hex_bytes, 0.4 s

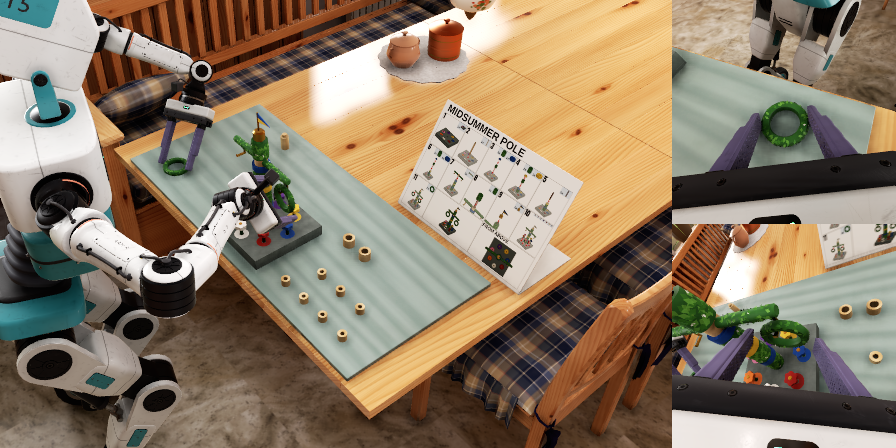R -126 1172 1355, 31 59 74, 53 54 -65, 91. L -436 1319 1683, -26 70 -66, -93 0 36, 71. Base. Camera 1351, 0 68 74, 100 0 0

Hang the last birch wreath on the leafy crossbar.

80082A76980080080049284F7E07C98057ED80584B800800800
